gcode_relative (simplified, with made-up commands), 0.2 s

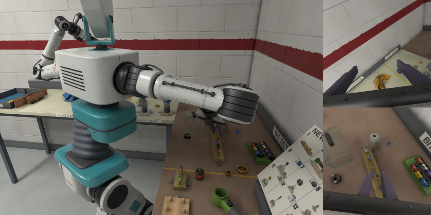R 436 -344 78, 56 3 -83, 6 -100 0, 25. L 358 482 467, 88 15 -45, 4 -97 -24, 128. Base. Camera -379 -713 564, 69 62 -38, 66 -75 -2

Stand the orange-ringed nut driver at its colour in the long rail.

T1 G91 G1 X-0.5 Y-1.4 Z-11.2
